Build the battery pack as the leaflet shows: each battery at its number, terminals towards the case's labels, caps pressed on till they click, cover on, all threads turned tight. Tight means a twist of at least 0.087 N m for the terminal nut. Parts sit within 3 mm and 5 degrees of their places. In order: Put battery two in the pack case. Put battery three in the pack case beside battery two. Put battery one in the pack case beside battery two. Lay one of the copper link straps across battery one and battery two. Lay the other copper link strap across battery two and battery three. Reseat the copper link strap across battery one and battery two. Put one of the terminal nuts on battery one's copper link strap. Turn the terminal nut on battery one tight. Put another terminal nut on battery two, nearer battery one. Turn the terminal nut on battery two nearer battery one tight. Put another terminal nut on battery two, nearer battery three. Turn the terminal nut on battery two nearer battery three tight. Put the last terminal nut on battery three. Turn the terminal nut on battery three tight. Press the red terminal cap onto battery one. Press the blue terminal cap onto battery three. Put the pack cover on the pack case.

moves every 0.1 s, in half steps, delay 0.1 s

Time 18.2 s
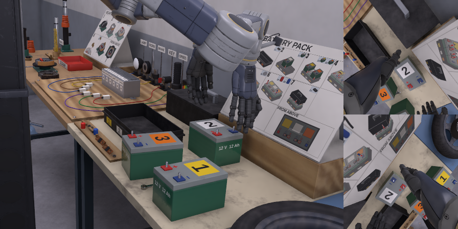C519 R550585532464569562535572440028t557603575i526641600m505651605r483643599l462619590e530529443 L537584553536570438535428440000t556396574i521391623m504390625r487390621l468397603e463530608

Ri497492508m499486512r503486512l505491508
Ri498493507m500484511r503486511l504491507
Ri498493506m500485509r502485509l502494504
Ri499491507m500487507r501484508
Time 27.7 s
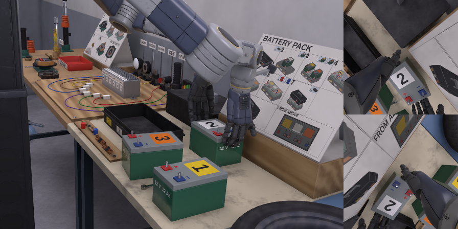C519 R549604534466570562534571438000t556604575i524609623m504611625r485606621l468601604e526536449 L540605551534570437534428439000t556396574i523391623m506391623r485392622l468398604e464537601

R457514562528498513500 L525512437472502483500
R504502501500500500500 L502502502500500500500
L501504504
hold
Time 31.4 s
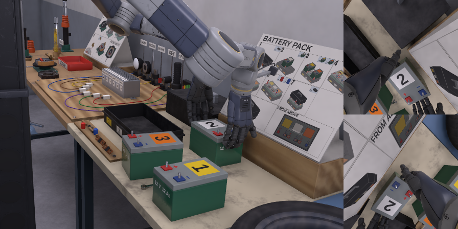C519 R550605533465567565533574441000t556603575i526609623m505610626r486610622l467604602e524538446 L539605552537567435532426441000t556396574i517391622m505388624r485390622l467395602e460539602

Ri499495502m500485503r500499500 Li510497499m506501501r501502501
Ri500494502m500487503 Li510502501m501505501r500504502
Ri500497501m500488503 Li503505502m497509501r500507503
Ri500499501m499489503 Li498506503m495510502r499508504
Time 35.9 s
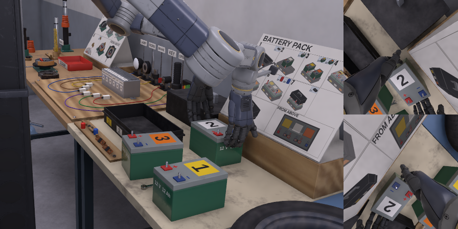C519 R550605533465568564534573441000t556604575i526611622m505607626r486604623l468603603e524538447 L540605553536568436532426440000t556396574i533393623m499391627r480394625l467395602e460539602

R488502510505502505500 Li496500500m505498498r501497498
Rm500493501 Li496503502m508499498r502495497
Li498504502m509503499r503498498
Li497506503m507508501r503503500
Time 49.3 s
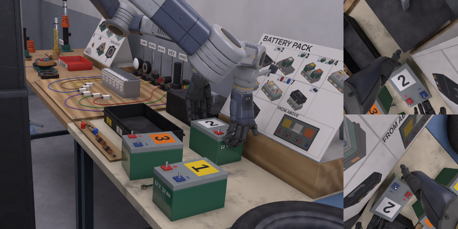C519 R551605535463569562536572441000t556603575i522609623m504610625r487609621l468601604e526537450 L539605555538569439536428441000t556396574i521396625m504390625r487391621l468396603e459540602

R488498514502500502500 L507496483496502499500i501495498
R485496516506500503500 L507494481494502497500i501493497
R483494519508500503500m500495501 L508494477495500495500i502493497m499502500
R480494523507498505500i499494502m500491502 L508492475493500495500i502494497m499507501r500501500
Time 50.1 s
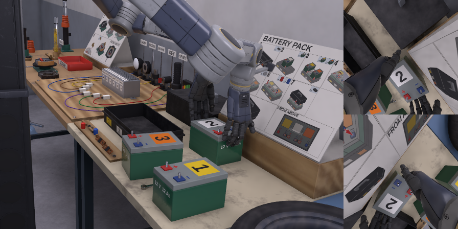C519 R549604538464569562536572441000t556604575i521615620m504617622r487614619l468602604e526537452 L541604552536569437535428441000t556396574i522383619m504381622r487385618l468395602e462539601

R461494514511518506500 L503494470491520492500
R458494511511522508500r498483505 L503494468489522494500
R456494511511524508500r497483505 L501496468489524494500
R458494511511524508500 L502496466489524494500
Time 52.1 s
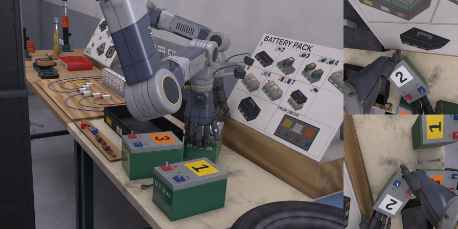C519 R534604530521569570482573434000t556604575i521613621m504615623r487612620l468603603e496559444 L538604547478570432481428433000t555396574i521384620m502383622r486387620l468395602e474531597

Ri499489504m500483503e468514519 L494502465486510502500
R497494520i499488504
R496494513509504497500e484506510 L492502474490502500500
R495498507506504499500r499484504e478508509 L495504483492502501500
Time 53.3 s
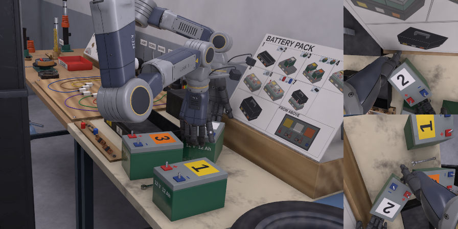C519 R531604526525570567477572434000t556604575i521600626m504599626r486609622l468602604e481564450 L539605549475569433476428435000t556397576i523393624m502394625r487397622l467397603e475530596

Rm500498500r501499500
Lm500502500
R500496500 Lm500501500
R498484500 L501498504500496500500
R498470500 Li500499500m500500501
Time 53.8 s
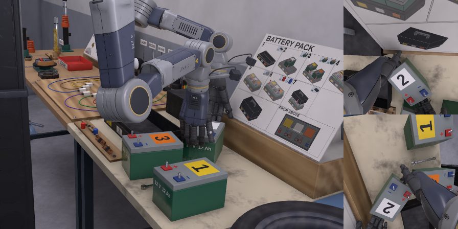C519 R531604526525570567477572434000t556604575i521600626m504598626r487610621l468602604e481564450 L539605549475569432476428435000t556397576i523392624m502393625r487398623l468398604e475531596

R498452500 L501496504500496500500
R498438498 L499496504500496498500
R496432487 L499496504500494498500m501500500r500503501
R492434474e519494493
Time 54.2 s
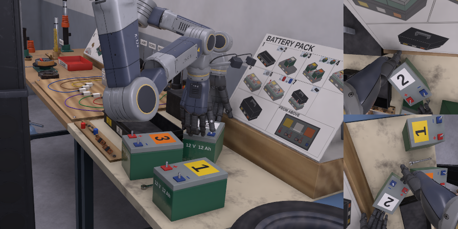C519 R531593526525570567477572434000t556604575i521600626m504597626r487610621l468602604e486563450 L539605549476569432477428434000t556398576i523392623m502393626r487398623l468398604e474531597

R489442466 L499496504500494500500r500504501
R490452464 L497496504m499510501r500503500
R491466470 L498496502500496500500
R493478481 L498498502500496498500
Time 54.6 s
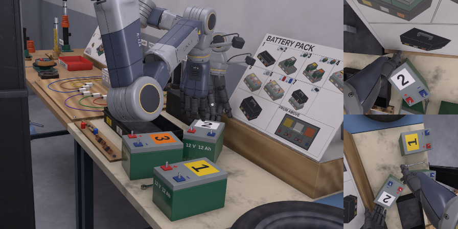C519 R530582519525570567477572435000t556604575i521600626m504597626r487610621l468602604e486563449 L539604549477569432479428434000t556397576i523392623m503394625r488398623l468398603e474531597

R496488489 Lm500506500
L498496500
L498496500500498500500
Lm500505501
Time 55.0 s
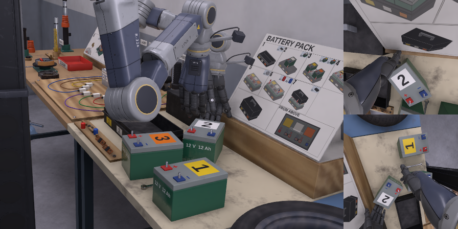C519 R529579517525570567477572434000t556604575i521600626m504597626r487610621l468602604e485563448 L539604549479569431480428434000t555397576i523392623m503396625r488399622l468397603e473531597

Lm500504501
hold
R498498502500496500500
R497498504500492498500 Lr500503501
R497498504501488496500
R497496504501484496500
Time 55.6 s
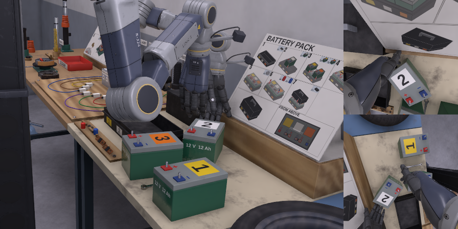C519 R529578517523569568479572434000t556604575i521600626m504597626r487610621l468602604e486563448 L539604549479569431480428434000t555397576i523392623m503396625r488398622l468397603e473531597

R497494506501480496500
R496494510499476494500
R496496510499472494500
R494494509499470494500 Lm500504501r499503501
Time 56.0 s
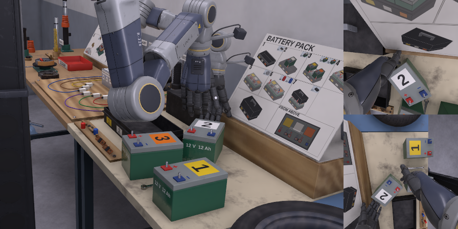C519 R529578519515569571491572432000t556604575i521600626m504597626r487610621l468602604e487563448 L539604549479569431480428434000t555397576i523392623m503396625r488399623l468397603e473531598

R494494511499466492500
R494494513500462490500
R492492511500458490500
R492492511500454490500 Lm500504500
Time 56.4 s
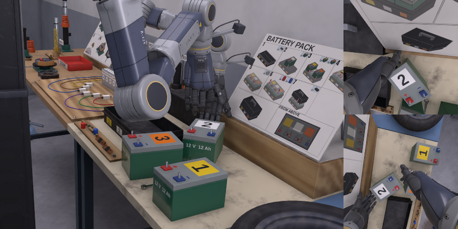C519 R527577522500569572514572432000t556604575i521600626m504597626r487610621l468602603e490561446 L539604550479569431480428434000t555397576i523392623m503395626r487399623l468397603e473531598

R492494511498452488500 Lm500503500
R488494510498448488500e515492494
R488492510498444486500e515492496
R486494510496442485500e519490493
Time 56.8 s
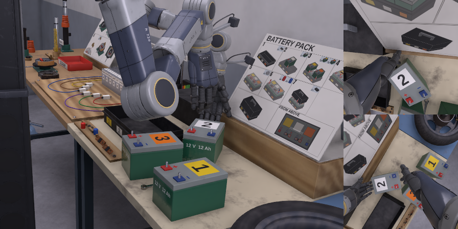C519 R525575524480571568544569442000t556604575i521600626m504597626r487610621l468603603e494560445 L539604549479569431480428434000t555397576i523392623m503395625r487398623l468397603e473531597

R485494508496440485500e522488491
R487494504497438483500e522488491
R486496502495436483500e524488492
R486498500495434483500e524486492
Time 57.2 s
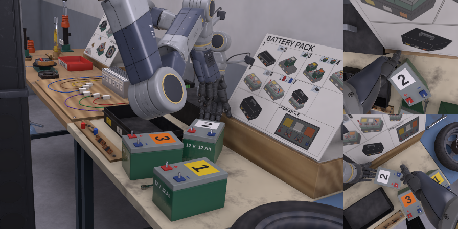C519 R522574525460576552573560468000t556604575i521600626m504597626r487610621l468603603e498557443 L539604549479569431480428434000t555397576i523392623m503395625r487398623l468397603e473531597

R486498498495430481500e524486490 Lm500502501
R487500496493428481500e524484490
R487500494491428480500e524482492
R489500490491426480500e524482492
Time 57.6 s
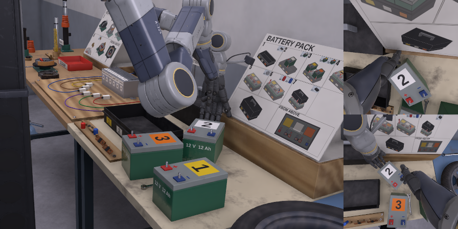C519 R519575524451584524587548509000t556604575i521600626m504597626r487610621l468603603e503554441 L539604549479569431480428433000t555397576i523392623m503395626r487398623l468396603e473531598

R492502489491424480500e524482490
R494502487491424480500e524482490
R496502485491424478500e524480490
R499502484491422478500e524480490
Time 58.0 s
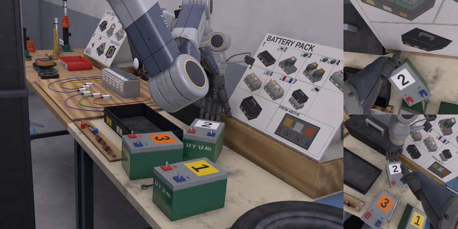C519 R517575521461591491575538554000t556604575i521600626m504597626r487610621l468603603e508550439 L539604549479569431480428433000t555397576i523392623m503395626r487398623l468396603e473531597

R503502484489420478500e524478490
R505502485489422480500e524476492 Lm501502500
R507504485489422480500e522476491
R509504485489422480500e520478489
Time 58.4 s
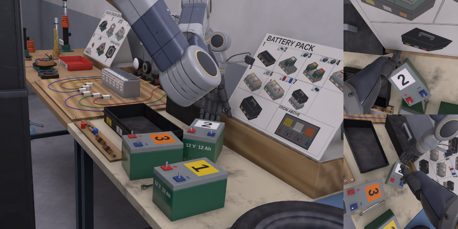C519 R519576516489594468538534586000t556604575i521600626m504597626r487610621l468603603e514545437 L539604549479569431480428433000t555397576i523392623m503395626r487398623l468396603e473531597

R510502487489422480500e522476491
R512502488489422480500e522476491
R514500490489422480500e520476491 Lr499504500
R513500492489424480500e520474491 Lm500501500
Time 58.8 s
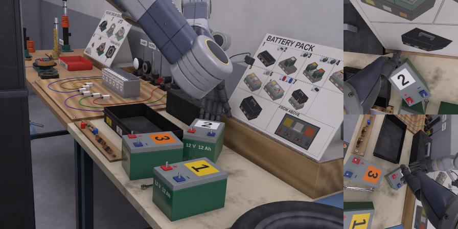C519 R524577513524590464488539591000t556604575i521600626m504597626r487610621l468603603e518540435 L539604549479569431480428433000t555397576i523392623m504395625r487398623l468396603e473531597

R513500494491426482500e518474491
R513500494488426484500e518474491
R513500496488428484500e517474493 Lr500503501
R512502500490430484500e515476492
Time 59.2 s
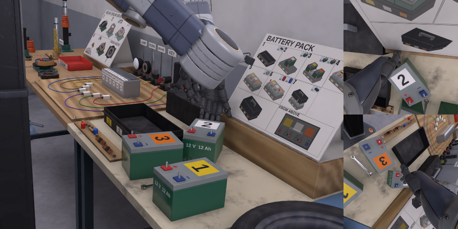C519 R528577513553582480447551568000t556604575i521600626m504597626r487610621l468603603e522535433 L539604549479569431480428434000t555397576i523392623m503395625r487399622l468396603e473531597

R510502500490430484500e513476492
R508500501490432486500e515474494
R506500501492434487500e513474494
R506500501492438487500
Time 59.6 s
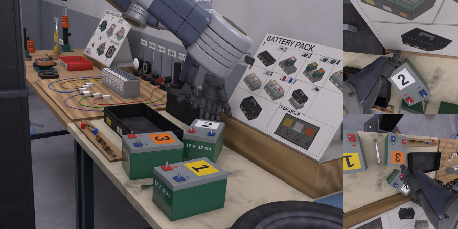C519 R531577514566575507427562530000t556604575i521600626m504597626r487610621l468603603e526529431 L539604549479569431480428434000t555397576i523392623m503395625r487398623l468396603e473531597

R504500503492440489500e511478496
R501500504492442489500
R500502502492444489500
R498502502491446490500e509480497
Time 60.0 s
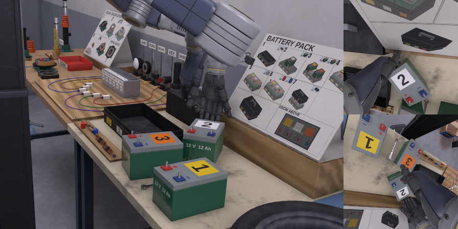C519 R533577515564570533429569492000t556604575i521600626m504597626r487610621l468603603e528524429 L539604549479569431480428433000t555397576i523392623m503395625r487399623l468396603e473531598

R498502502493450493500
R498502502495454493500
R496500499495456493500
R496500499495458493500e505486497
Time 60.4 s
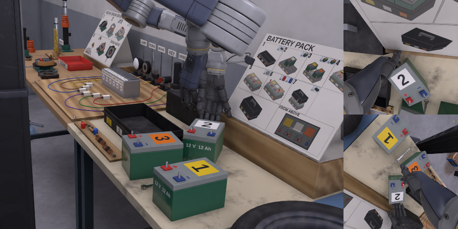C519 R532578517551568552442573462000t556604575i521600626m504597626r487610621l468603603e530519428 L539604549479569431480428434000t555397576i523392623m503395625r487399623l468396603e473531597

R496502499495462493500 Lm499501501
R494502499495466495500
R494500499495470495500
R494502499497472495500 Lm500501500
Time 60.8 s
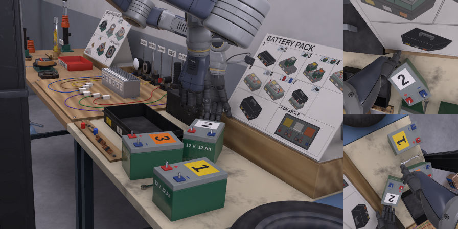C519 R531578517537568563460573445000t556604575i521600626m504597626r487610621l468603603e531515428 L539604549479569431480428433000t555397576i523392623m503394626r487399623l468396603e473531597

R494502499496474497500
R496500497496478497500
R496500499498482498500e500498498
R496500499498486498500
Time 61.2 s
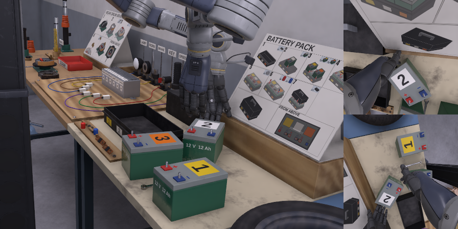C519 R530579517526569567473572436000t556604575i521600626m504597626r487610621l468603603e532512428 L539604549479569431480428433000t555397575i523392623m503394625r487399623l468396603e473531597

R496500499498490500500
R496500499500494500500
R496500499500496500500
hold
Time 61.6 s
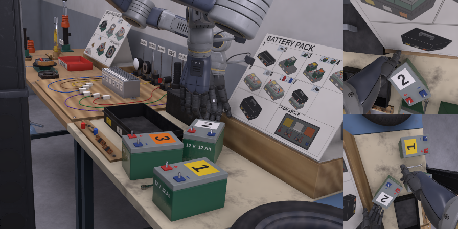C519 R529579517521569569479572434000t556604575i521600626m504597626r487610621l468603603e532512427 L539604549479569431480428433000t555397576i523392623m503394625r487399623l468396603e473531598

R498498500
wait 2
Lt500500499i499499499m500508502r500499501
Lt499500500i498499500m499505502r500495500
Lt501500500m499501501r500493499
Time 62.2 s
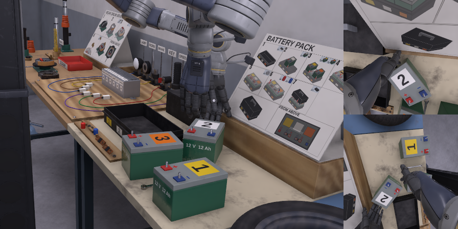C519 R529579517520570569480572433000t556604575i521600626m504597626r487610621l468603603e532512427 L539604549479569431480428433000t555397576i523392623m503395626r487398623l468396603e473531598

Lt501500500i499501500m499496500r499491498
Li500501500m500492498r500496499
Lm501490497r500500499
Li500501501m501494498r500502500
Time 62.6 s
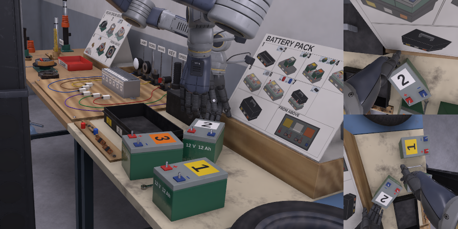C519 R529579517520570569480572433000t556604575i521600626m504597626r487610621l468603603e532512427 L539604549479569431480428433000t554396576i522392623m502392626r486389622l468396603e473531598

Li499502501m501501500
Li500501501m500504501
Li500499500m500504501
hold
